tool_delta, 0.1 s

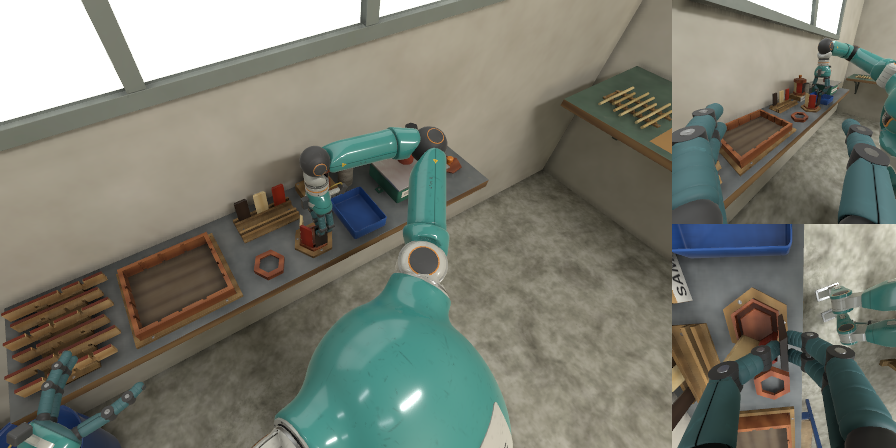R -43 821 640, 2 100 -5, 52 -6 -85, 1, tips 0 -10 144, 12 8 146, -12 8 147. L -420 687 199, 32 7 94, 94 4 -33, 126, tips 0 75 145, 12 -74 147, -12 -74 147. Base. Camera 937, 0 78 62, 100 0 0

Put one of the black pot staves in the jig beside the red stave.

R499492503501500500499t500529482i500476486m500475486 L500500500500500500500 B500500500
